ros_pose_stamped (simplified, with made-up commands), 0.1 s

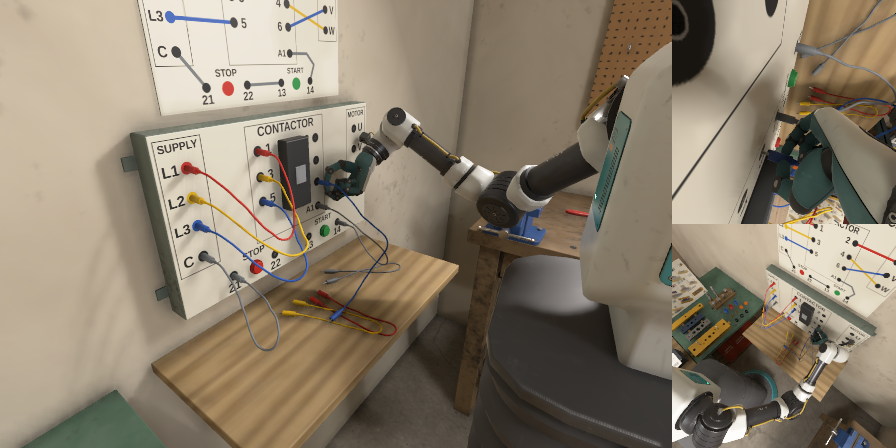R 592 -285 274, 58 82 -2, -5 1 -100, 1, tips 17 35 106, 18 57 108, 6 45 62, -10 43 55, -22 42 51. Base. Camera 132 446 549, 46 -79 -41, -87 -50 -2
pose: {position: {x: 0.5921, y: -0.2849, z: 0.2739}, orientation: {x: -0.676, y: 0.232, z: -0.196, w: 0.672}}
gripper: {position: 0.0014}
thumb: {thumb_x: 0.0166, thumb_y: 0.0346, thumb_z: 0.1059}
index: {index_x: 0.0184, index_y: 0.0568, index_z: 0.1082}
middle: {middle_x: 0.0063, middle_y: 0.0452, middle_z: 0.0624}
ring: {ring_x: -0.0103, ring_y: 0.0431, ring_z: 0.0555}
little: {little_x: -0.0222, little_y: 0.0424, little_z: 0.0506}
base: {forward: 0.0000, left: 0.0000, turn_left: 0.000}

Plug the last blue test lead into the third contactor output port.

pose: {position: {x: 0.5979, y: -0.2856, z: 0.2745}, orientation: {x: -0.675, y: 0.232, z: -0.197, w: 0.672}}
gripper: {position: 0.0003}
thumb: {thumb_x: 0.0181, thumb_y: 0.0446, thumb_z: 0.1010}
index: {index_x: 0.0205, index_y: 0.0463, index_z: 0.1017}
middle: {middle_x: 0.0063, middle_y: 0.0444, middle_z: 0.0630}
ring: {ring_x: -0.0107, ring_y: 0.0428, ring_z: 0.0556}
little: {little_x: -0.0218, little_y: 0.0425, little_z: 0.0508}
base: {forward: 0.0001, left: 0.0000, turn_left: 0.000}
